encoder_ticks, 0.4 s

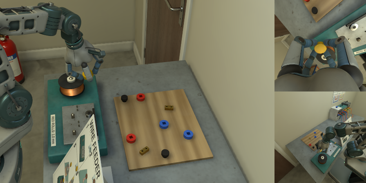R joints -44 11 -13 130 -2 49 -154, 436 296 157, 20 16 -97, -97 -14 -22, 34, tips 0 -26 157, 27 0 157, 0 27 157, -27 0 157. Torso joints 582. Base. Camera 397 -698 959, 17 72 -67, 98 -21 2
1545,2169,1902,3524,2026,2601,298,34,0,-26,157,27,0,157,0,27,157,-27,0,157,582,0,0,2048

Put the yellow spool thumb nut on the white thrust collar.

1491,2135,1987,3416,2042,2772,316,20,0,-18,154,14,0,151,0,14,152,-13,0,152,583,0,0,2048
